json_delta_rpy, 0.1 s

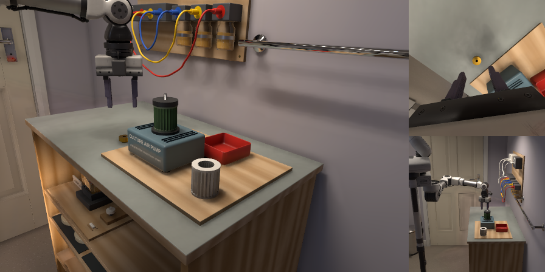R 727 165 112, 1 0 -100, 68 -73 0, 52. Camera 211 -383 294, 82 46 -35, 51 -86 4

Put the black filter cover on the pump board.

{"arm": {"position": {"x": -1.6, "y": -10.1, "z": 17.8}, "rotation": {"roll": 0.1, "pitch": 0.2, "yaw": -4.3}, "grip": 0.73}}
